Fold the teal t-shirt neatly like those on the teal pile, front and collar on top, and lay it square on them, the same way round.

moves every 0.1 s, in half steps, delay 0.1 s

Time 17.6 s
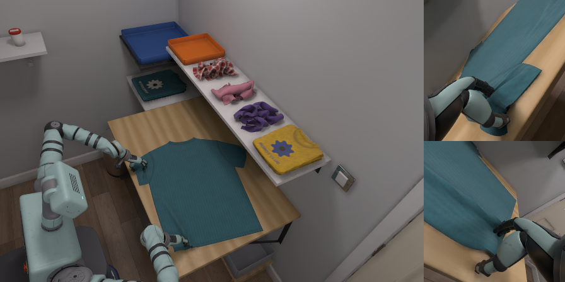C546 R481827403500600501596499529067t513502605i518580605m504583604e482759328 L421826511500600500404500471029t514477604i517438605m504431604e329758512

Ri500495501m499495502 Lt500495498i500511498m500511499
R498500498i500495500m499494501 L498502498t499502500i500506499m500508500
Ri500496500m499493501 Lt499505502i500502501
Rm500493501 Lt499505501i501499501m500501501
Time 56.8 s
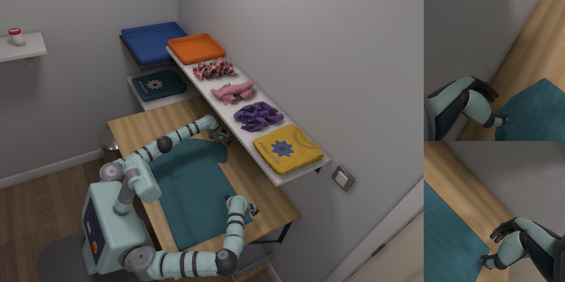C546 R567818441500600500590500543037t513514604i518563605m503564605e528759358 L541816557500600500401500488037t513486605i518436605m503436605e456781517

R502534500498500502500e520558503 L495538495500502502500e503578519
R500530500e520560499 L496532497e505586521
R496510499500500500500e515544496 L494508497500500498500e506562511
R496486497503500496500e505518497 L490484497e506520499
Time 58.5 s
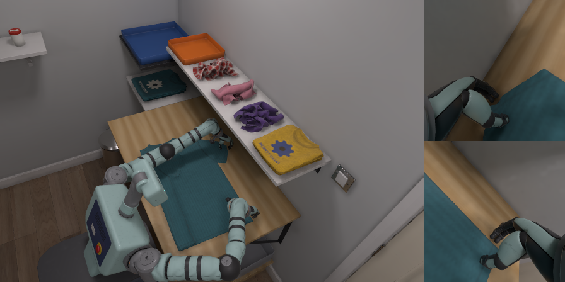C546 R569826442499600500591501543037t512514604i518563605m503564605e532772359 L543826558500600500401500488037t513486605i518436605m503436605e459796519

L495500495
R498500500 L495502495
L493502495
L493502495
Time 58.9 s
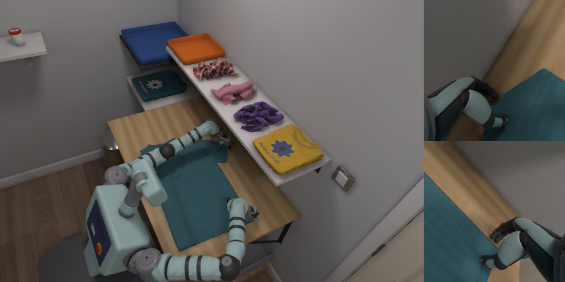C546 R569826442499600500591501543037t512514604i518563605m503564605e532772359 L543826558500600500401500488037t513486605i518436605m503436605e459796519

R498500498 L495504495
L495504495
Lt501500500
L494504497
hold
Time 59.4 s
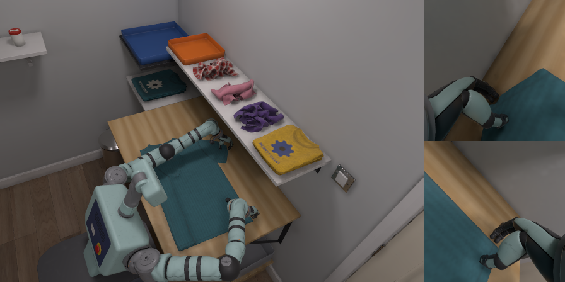C546 R569826442499600500591501542037t513515604i518563605m503564605e533772359 L543826558500600500401500488036t512485604i518436605m503436605e459797519

hold
Rt500505500i500496500m500495500 Lt501495500i500505500m500505500
hold
Ri500496500m500495500 L496504497i500505500m500505500
Rt500504500i500496500m500495500 Lt501495500i500505500m500505500
Rt500504500m500495500 Li500505500m500505500
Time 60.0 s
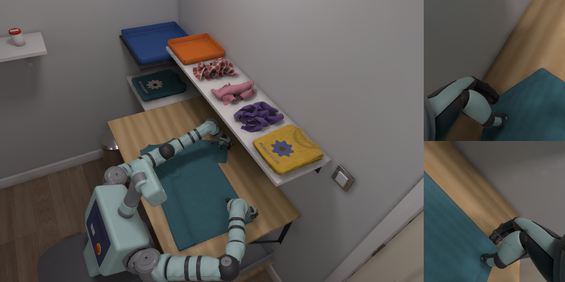C546 R568826442499600500591501543029t513518604i518559605m503559605e533772359 L543826558500600500401500488029t512483604i518441605m503441605e459797519

R500500502t500504500i500496500m500495500 Lt501495500i500505500m500505500
R500502502t500505500i500496500m500495500 Lt501494500i500505500m500505500
Rt500505500m500495500 Li500505500m500505500
Rt500506500i500496500m500495500 L498502498t501494500i500505500m500505500
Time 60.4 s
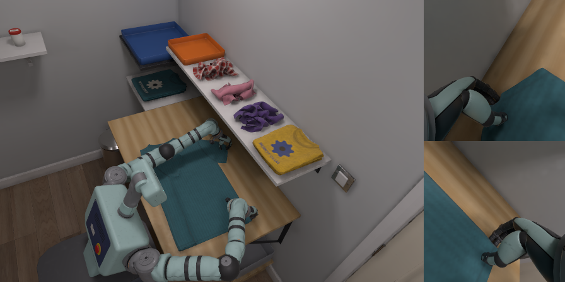C546 R568826442499600500591501543021t512520605i518555605m503553605e533772359 L543826558500600500401500488021t512481605i518447605m503448605e459797519

Rt500506500i500496500m500495500 L498504498t500493500i500506500m500505500
Rt500507499i500496500m500495500 Lt500493500i500506500m500505500
R500500498t500507499i500496500m500495500 Lt500497500i500506500m500505500
Rt500507499i500496500m500495500 Lt501499499i500506499m500506500
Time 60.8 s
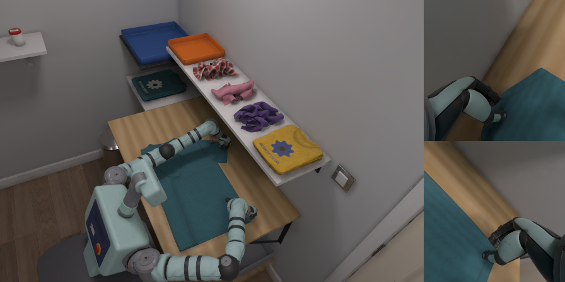C546 R568826442499600500591501543013t512524605i518551605m503548605e533772359 L543826558500600500401500488012t512477605i518453606m503453605e459796519

R500502500i500496500m500495500 L496504497i500506499m500506500
Rt500505500i500496500m500495500 Li500506498m500506499
Rt500505500i500495500m500494500 L496502497
R500500500t500501500i499495500 Lt501487497i499505498m501503498
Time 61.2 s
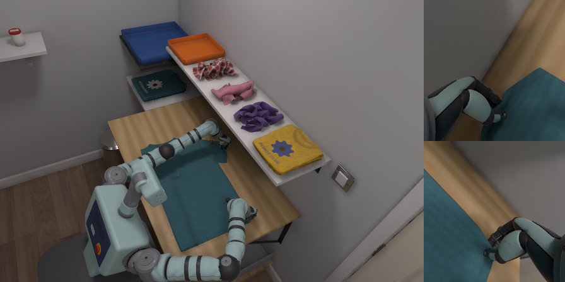C546 R568826442499600500591501543004t512528605i518546605m503542606e533772359 L543826558500600500401500488004t512477604i518460605m503460605e459797519

Ri499494499 Lt503476492i498510495m501505496
Ri500494498 Lt504469487i498515492m501508495
Rt501511497i500495498m501496497 L496502497
Rt502522492i499490495m501492495 Li497516491
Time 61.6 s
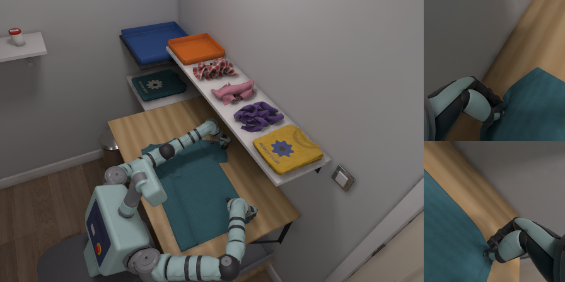C546 R569826442499600500591501543003t512526605i518542605m503540607e533772359 L543826558500600500401500488000t512473604i518461604m504462604e459797519

Rt504532486i498484491m501489493 Lt504472487m501509495
Rt505533484i497482490m501488492 Lt504471487i498517490
Rm502488493 L497504495
Li498518490
Lm502509495
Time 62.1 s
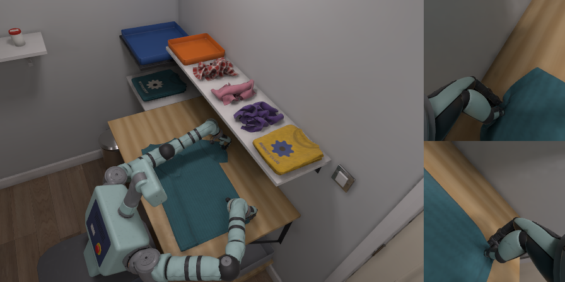C546 R568826442499600500591501543000t512528605i518542605m503540606e533772359 L543827558500600500401500488000t512472604i518461604m503462604e459797519

Rt505532485
R500502500 Lt505470487i498518490
Lm502509495
hold
Lt505470486i497519489
L496504497
hold
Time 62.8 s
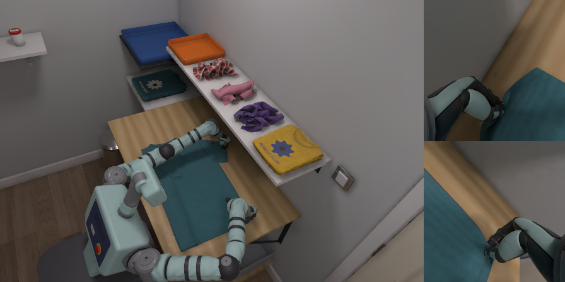C546 R568826442499600500591501543000t512528605i518542605m502540606e533772359 L543826558500600500401500488000t512472604i518461604m503462605e459797519

Lt505469486
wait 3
R498498498 L494490497500498500500
R498492498498500500500 L494474497500496500500
R496486497 L491462495500494498500
R492480497500500498500 L485456490502494498500
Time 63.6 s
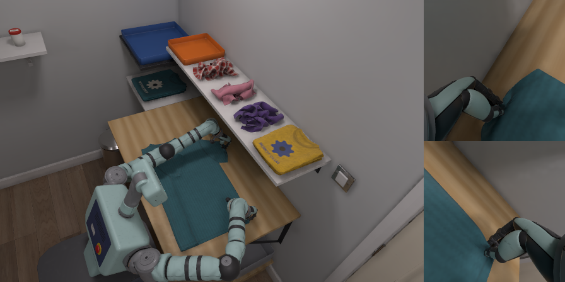C546 R569826442499600499591501542000t512529605i518542605m502541607e532771359 L543823558500600500401500486000t512471604i518461604m503462605e458797520

R490478497503500496500 L479454489500494498500
R491480495i497481490 L477454489501494496500
R491482495501500496500 L474454486501494496500
R487482494501498496500 L470454484501492496500
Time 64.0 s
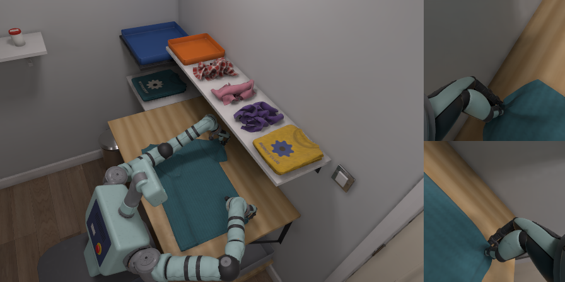C546 R567822442501600500591499542000t512530605i518542605m502541607e532770357 L540815557502600501402502481000t511471604i518461604m503462605e456799522

R485482492503500496500 L464454481501492496500
R483480491503500494500 L459454478499492494500
R479480489503500492500 L453454477501492494500
R475482488503500492500 L447458474501492494500
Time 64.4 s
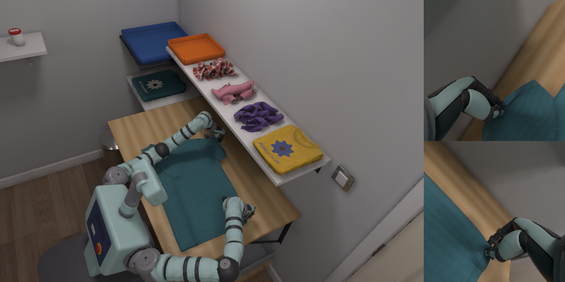C546 R564818440506600502590494543000t512530605i518542605m502541607e530768354 L532804552507600502404507475000t511471604i518461604m503462605e449804527

R476484486503500492500 L441462471501492492500
R474484486505500493500 L438464471501492492500
R472486486505500493500 L434468468501492492500
R470488486503500490500 L432474466501492490500
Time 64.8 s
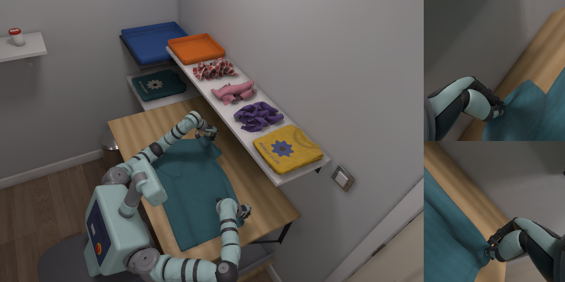C546 R560815438511599505590488543000t512530605i518542605m502541607e529766350 L521797547512599505406513469000t511471604i518461604m503462605e442808531

R470490486503500490500 L428480465501492490500
R468492485505500491500 L426484465501492490500
R468494483506500489500 L427492463503492492500
R472496486505500491500 L432498464503492492500e445510514
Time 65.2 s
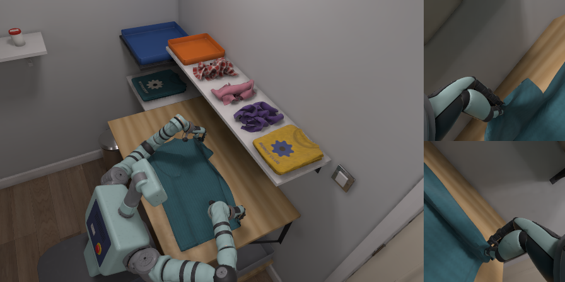C546 R552813435520598509588478542000t512530605i518542605m502541607e528765345 L504792539521597510410523463000t511471604i518461604m503462605e425811539

R481498491503500494500 L457498478e471510506
Le494504501
L500498500498500502500
L500498500
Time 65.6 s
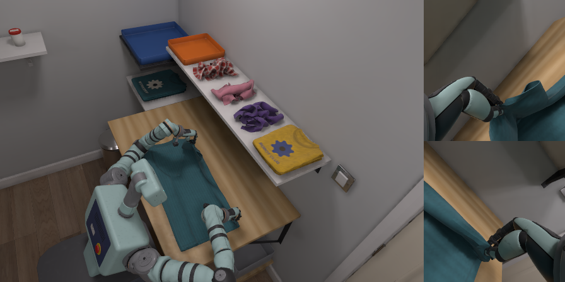C546 R549813433524597511587474541000t512530605i518542605m502541607e527765344 L496792536524596511412526461000t511471604i518461604m503462605e420812540

R498496498
hold
hold
L496496499
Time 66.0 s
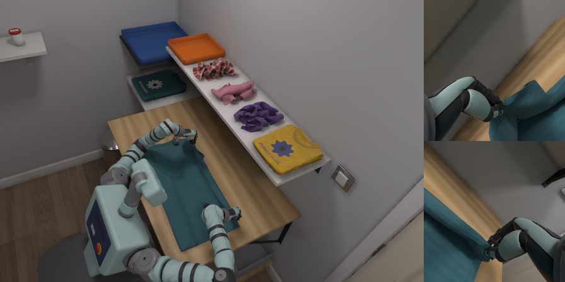C546 R549813433524597511587474542000t512530605i518542605m502541607e527765344 L496792536523597511412526460000t511471604i518461604m503462605e420811540

hold
hold
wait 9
Le494494501
L498496498e466466513
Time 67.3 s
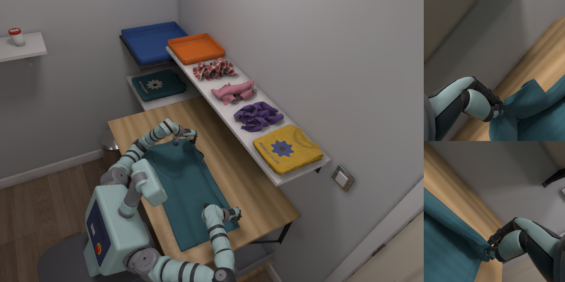C546 R549813433523597511587474542000t512530605i518542605m502541607e527765344 L496792536523597511412526460000t511471604i518461604m503462605e420811540

Le445440520
L498496498e439428517
Le446424508
Le453426501
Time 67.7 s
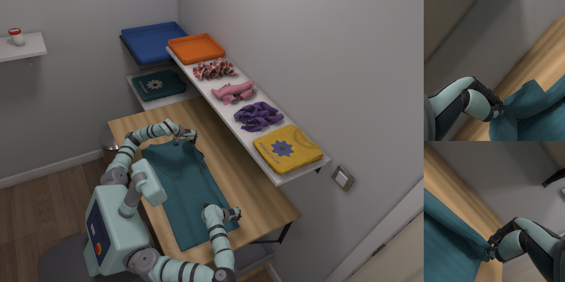C546 R549813433523597511587474542000t512530605i518542605m502541607e527765344 L496793536523597511412525460000t511471604i518461604m503462605e406794544

Le460430496
Le467434493
Le475444492
Re501500504 Le485462492
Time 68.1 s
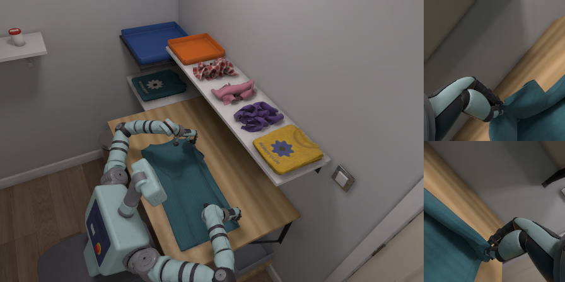C546 R549813433523597511587474542000t512530605i518542605m502541607e527765345 L496793536523597511412525460000t511471604i518461604m503462605e398780542

hold
hold
hold
L498496500
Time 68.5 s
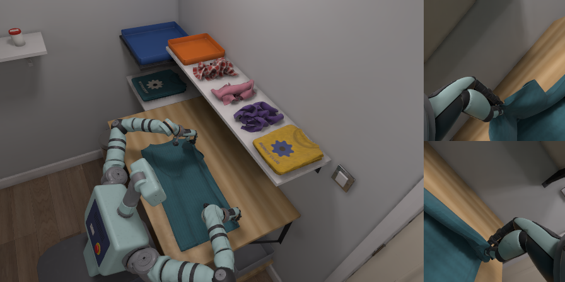C546 R549813433523597511587474542000t512530605i518542605m502541607e527765345 L496792536523597511412526460000t511471604i518461604m503462605e396777542

hold
R498496498 L498496498
R502498500 L502496500 B498500500
R506498503 L506496503 B496500500
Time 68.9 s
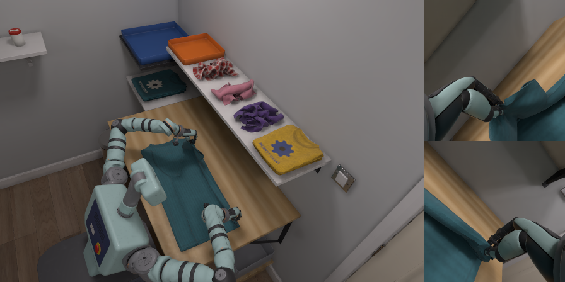C546 R549813433524597511587474542000t512530605i518542605m502541607e527765345 L496792536523597511412526460000t511471604i518461604m503462605e396777542

R508496503 L508496503 B495500500
R510494503 L510496503 B493500500
R513498506 L513496506 B492500500
R515496508 L515496508 B490500500
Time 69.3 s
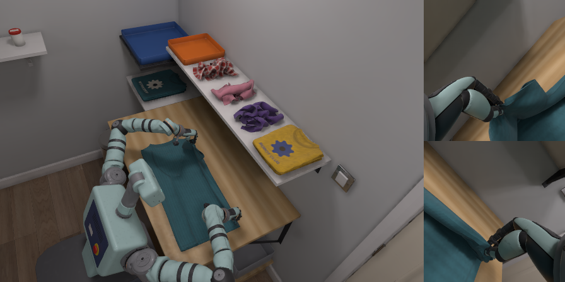C546 R550813433523597511587474542000t512530605i518542605m502541607e526765344 L497792536523597511412526460000t511471604i518461604m503462605e396778541

R519496511 L519498509 B489500500
R521496511 L519496509 B488500500
R523496511 L523496511 B486500500
R523496511 L524496514 B485500500
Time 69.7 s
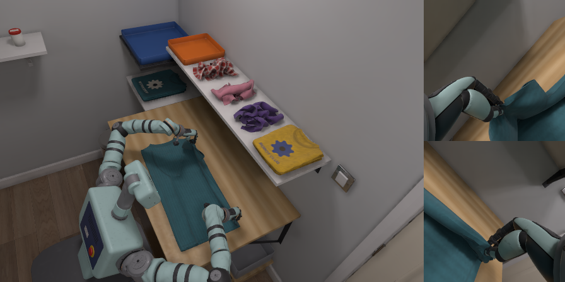C546 R550813434523597511587475542000t512530605i518542605m502541607e521766344 L497793536523597511412525460000t511471604i518461604m503462605e397781539

R522496513 L523494511 B485500500
R526498514 L524496514 B484500499
R528498514 L526498514 B484500499
R527496512 L527496512 B484500500
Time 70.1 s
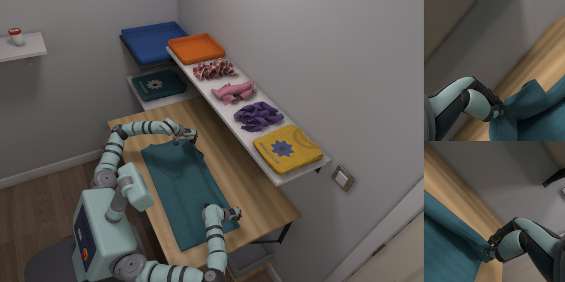C546 R550813433523597510587475542000t512530605i518542605m502541607e517767344 L497792536523597510412525461000t511471604i518461604m503462605e397782536

R526496514 L526496514 B484500500
R524496514 L526496514 B484500500
R525496512 L524496514 B485500500
R525498512 L523496511 B486500500
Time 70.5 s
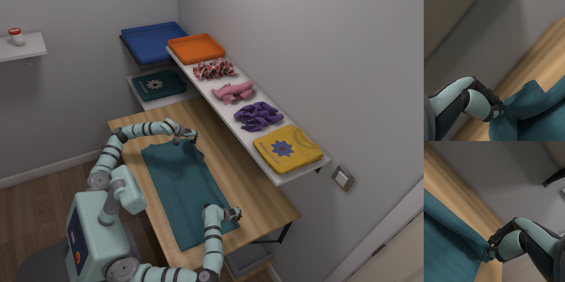C546 R550813433523597510587475541000t512530605i518542605m502541607e512768344 L497792536523597510412525461000t511471604i518461604m503462605e398784532

R522498513 L523498511 B486500500
R521496511 L521498511 B487500500
R517496509 L517494509 B488500500
R515496508 L515494508 B490500500
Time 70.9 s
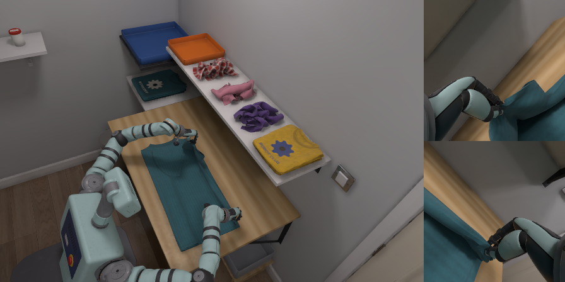C546 R550813433523597511587475541000t512530605i518542605m502541607e507769344 L497792536523597510412525461000t511471604i518461604m503462605e397785527

R513496506 L513498506 B491500500
R511498506 L514498504 B493500500
R508498503 L508496503 B495500500
R506496503 L506496503 B496500500
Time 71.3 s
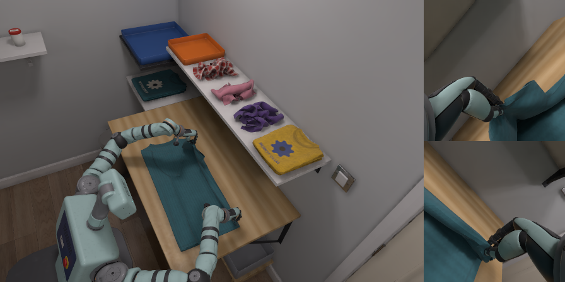C546 R550813433523597511587474541000t512530605i518542605m502541607e505770345 L497792536523597511412525461000t511471604i518461604m503462605e398785525

R504496501
hold
hold
hold
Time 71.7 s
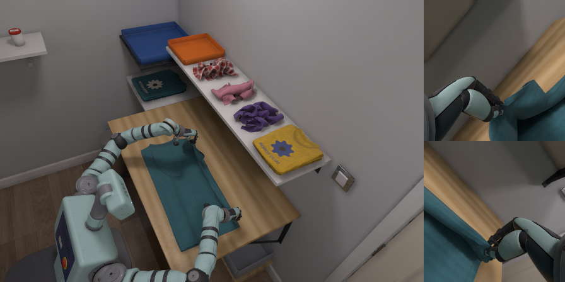C546 R550813433523597511587474541000t512530605i518542605m502541607e504770345 L497792536523597511412526461000t511471604i518461604m503462605e398786524

hold
hold
R483496491503500494500 L468498485503496494500
R469496488505500491500 L440502471503492490500
